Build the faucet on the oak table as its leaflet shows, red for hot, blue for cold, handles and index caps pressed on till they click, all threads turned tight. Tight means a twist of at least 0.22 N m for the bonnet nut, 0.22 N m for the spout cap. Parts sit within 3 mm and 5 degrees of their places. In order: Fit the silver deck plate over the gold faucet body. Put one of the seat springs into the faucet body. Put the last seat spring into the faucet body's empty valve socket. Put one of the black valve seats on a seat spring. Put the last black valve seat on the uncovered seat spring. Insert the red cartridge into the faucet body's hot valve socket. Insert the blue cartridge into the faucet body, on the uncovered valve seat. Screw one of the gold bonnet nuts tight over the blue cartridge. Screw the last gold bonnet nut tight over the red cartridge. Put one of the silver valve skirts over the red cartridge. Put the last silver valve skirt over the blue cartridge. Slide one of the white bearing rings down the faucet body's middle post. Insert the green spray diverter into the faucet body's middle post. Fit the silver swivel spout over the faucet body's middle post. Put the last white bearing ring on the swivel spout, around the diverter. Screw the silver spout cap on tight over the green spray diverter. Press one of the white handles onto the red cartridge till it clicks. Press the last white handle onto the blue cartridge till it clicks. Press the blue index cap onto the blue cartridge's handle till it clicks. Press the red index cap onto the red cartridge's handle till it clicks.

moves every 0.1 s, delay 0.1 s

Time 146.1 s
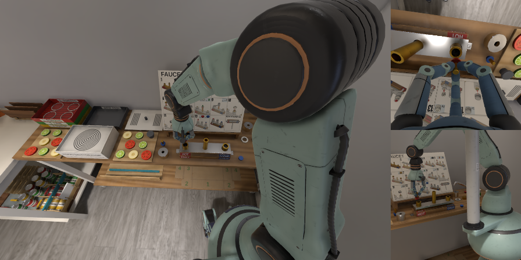C556 R480640333500600500409500542007t500489646i510506646m490505646e520520282

hold
R501502496504501500500
R502504491508501501500
R502504488509500501500
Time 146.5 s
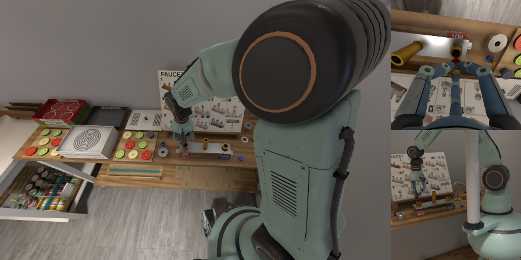C556 R480640332500600504410498543007t500489646i510506646m490505646e521520281

R502503489508500501500
R501504493505500500500
R500504497502500500500
R500504499
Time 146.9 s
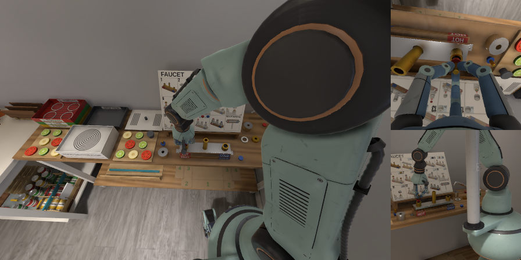C556 R481642329499599513410493543007t500489646i510506646m490505646e522517277

R500503499
R500502497
R500501497499500500500
R500501500496500500500t500511494i488492493
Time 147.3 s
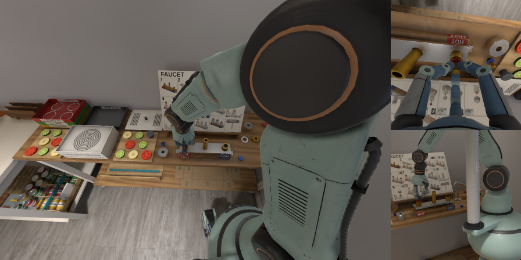C556 R480643328499599513410493543007t500489646i510506646m490505646e521517277

R500502503493500499500
R499503505491500499500
R500503505491500500500
R500504503494500500500
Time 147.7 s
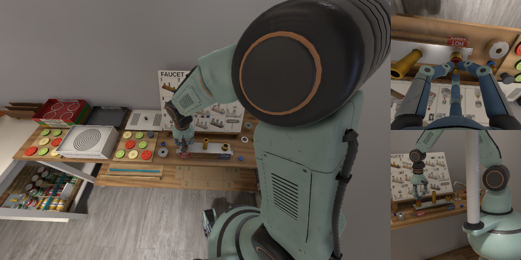C556 R480644329500600503410499543007t500489646i510506646m490505646e520519280

R500505501
R500505501
R500504500
R500503500
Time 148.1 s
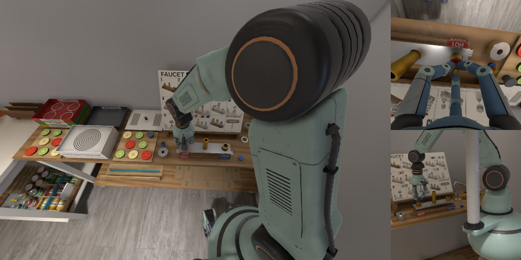C556 R480646329500600499410500543007t500489646i510506646m490505646e519521283

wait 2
Rt500505498i494496497m507496497
Rt500501500i499500500m501500500
Rt500498500i502501500m498501500
Rt500496500i503502500m496502500
Rt500493500i506503500m494503500
Rt500493500i506504500m494503500
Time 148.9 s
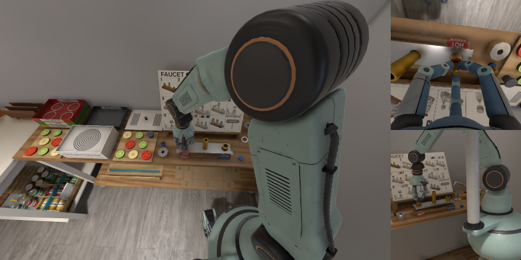C556 R480646329500600499410500543011t500487646i512507646m488507646e519521283

Ri504502500m496502500
Rt500498500i502501500
R500499500
hold
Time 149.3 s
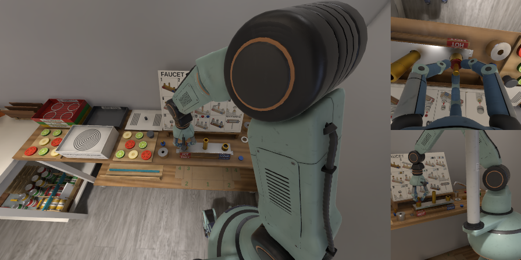C556 R480647329500600499410500543024t500480646i517510646m483509646e519521283

R500497500
R500494500
R499489500
R499483501
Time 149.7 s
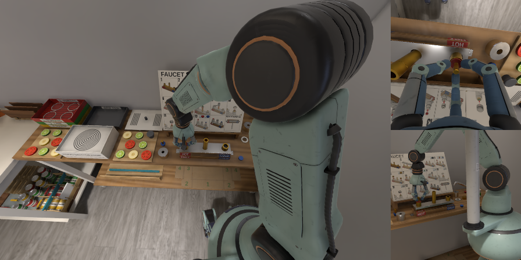C556 R480645329500600499410500543024t500480646i517510647m482510646e519521283

R494481503500497500500
R486485506500493500500
R476495510500489500500
R467509512500485500500
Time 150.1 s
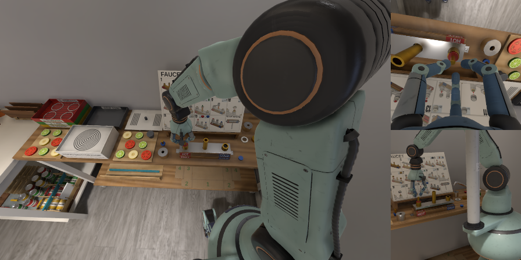C556 R477638331500600500408500539024t500480646i517510647m482510646e520519280

R463521513500483500500
R462527512500482501500
R462528511501482501500
R464526510501483501500
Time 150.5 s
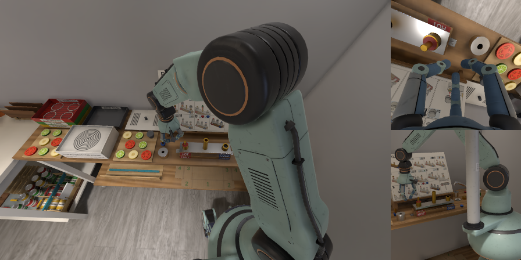C556 R462645336500600499401500515024t500480646i517510647m482510646e509528288

R472519508500486501500
R481512506500490501500
R489507504501495501500
hold
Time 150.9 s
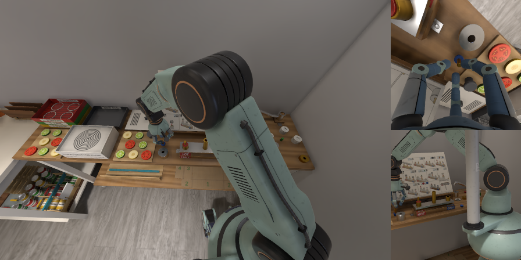C556 R450654339500600499400500494024t500480646i517510647m482510646e500538293

R500500500500500500500
hold
hold
R498504500
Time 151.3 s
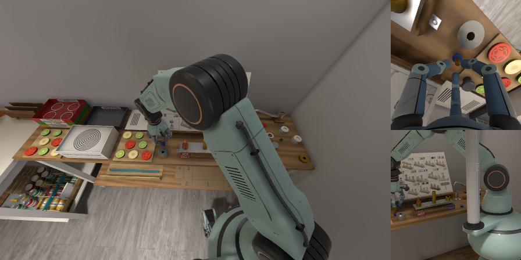C556 R448654340500600500400500492024t500480646i517510647m482510646e499539293

R497509500
R498514500
R499517500501499500500
R499513500
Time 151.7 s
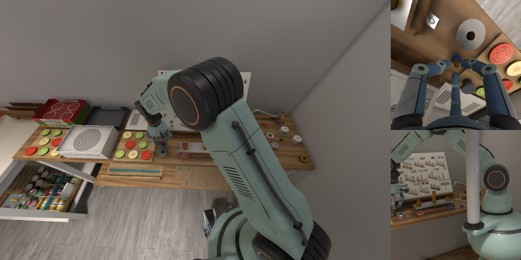C556 R448658340500600500400500492024t500480646i517510647m482510646e498541294

R499508499500500500500
R500504500
hold
hold
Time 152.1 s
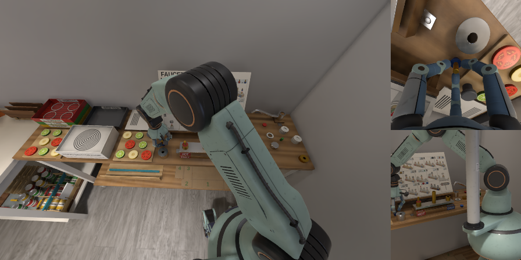C556 R447662340500600500400500492024t500480646i517510647m482510646e497544295

hold
Rt500505500i496498500m504498500
hold
Rt500505500i496498500m504498500
Rt500505500i496497500m504498500
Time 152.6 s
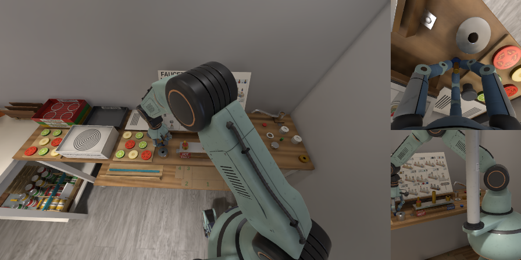C556 R447662340500600500400500492017t500484646i514508647m485508646e497544295

Rt500505500i496497500m504498500
Rt500505500i496497500m504498500
Rt500503500i495497500m504498500
Rt500502499i496498498m504498498
Rt500506496i491495494m509495495
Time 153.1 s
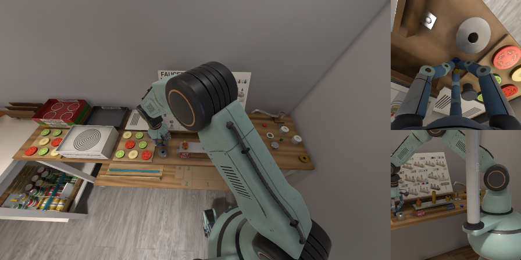C556 R447662340500600500400500492009t500489647i511506648m489506647e497543295

Rt500510494i486492491m513493491
R500499500t500511494i486492491m513493491
R500497500t500510495m513493492
R503492500
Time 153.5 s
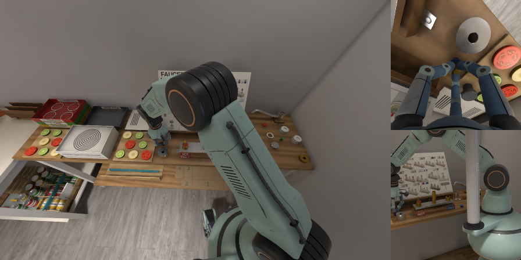C556 R447662340500600500400500492007t500490646i510506647m490506646e497543295

R507485500
R515478500
R526473500
R534471499
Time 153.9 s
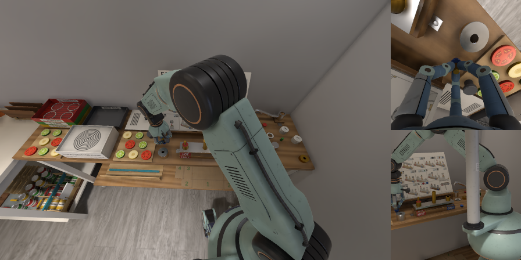C556 R451656340500600500400500492006t500490646i510505646m490506646e500539293

R539470499500501500500
R542472500
R544474502499502499500
R545477504499503499500
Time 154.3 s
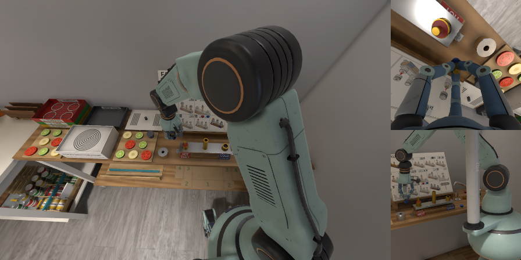C556 R467643340499600501400499493006t500490646i510505646m490506646e513527288

R546480506500503500500
R547484506500503500500
R547487504500503499500
R547492499500502499500
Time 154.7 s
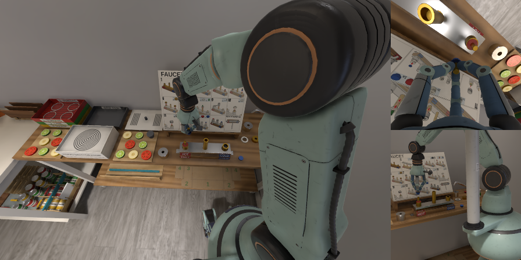C556 R488634342499600500400499497006t500490646i510505646m490506646e525519283

R547499493
R547506488500499499500
R545510484500497499500
R543512482500496499500
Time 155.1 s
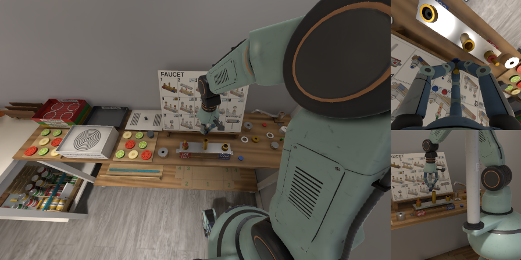C556 R509634340499600500400499498006t500490646i510505646m490506646e534515278

R541512482500497499500
R533509486500498500500
R522506491499498500500
R512503495
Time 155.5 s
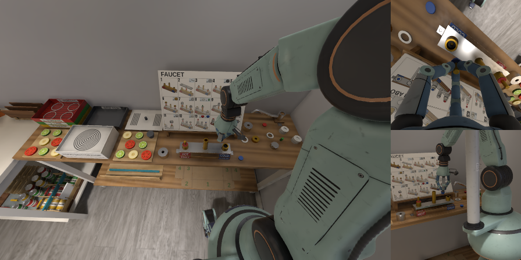C556 R526638333499600501400499494006t500490646i510505646m490505646e539512274

R504501498500500499500
hold
hold
R502502496503500502500
